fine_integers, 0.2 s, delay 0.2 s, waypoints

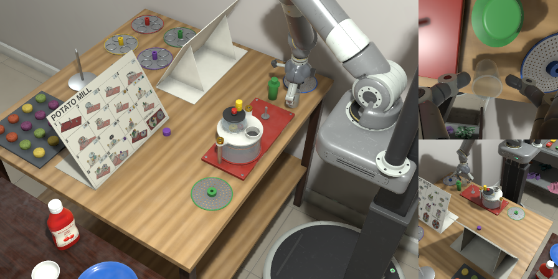R 408 -265 43, 1 -4 -100, 19 -98 4, 58, tips 0 -42 166, 30 124 157, 0 40 168, -30 125 157. Camera -149 1188 1373, 38 -58 -72, -84 -55 0
40782,-26489,4252,30911,2933,72,5806,0,-4181,16560,3034,12436,15707,0,3955,16766,-3034,12456,15679

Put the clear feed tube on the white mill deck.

40749,-26544,4249,30860,3091,155,4808,0,-3681,15760,3034,12442,15701,0,3392,16002,-3034,12461,15672
